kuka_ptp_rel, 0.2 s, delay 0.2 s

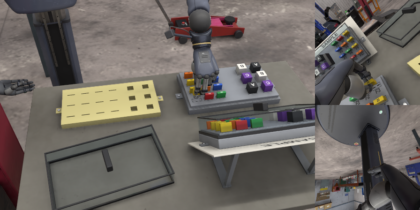R joints 1 53 -86 75 -27 53 -129, 60 -171 684, 5 98 20, -58 19 -80, 96, tips 15 -12 123, 21 106 124, 4 106 125, -13 107 122, -28 104 102. L joints 87 73 -105 89 80 -34 16, 580 443 949, 3 -2 -100, -99 12 -4, 4, tips 15 -37 124, 23 -56 125, 6 -56 125, -10 -43 56, -22 -42 51. Torso joints 745. Base. Camera 1305 79 1666, -68 21 -70, 29 96 0

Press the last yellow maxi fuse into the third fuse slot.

R: PTP_REL {A1 0.04, A2 0.01, A3 -0.02, A4 0.07, A5 -0.03, A6 -0.06, A7 0.09}
L: PTP_REL {A1 -0.04, A2 -0.06, A3 -0.01, A4 -0.17, A5 0.18, A6 0.05, A7 -0.17}
L: GRIP(0.0)
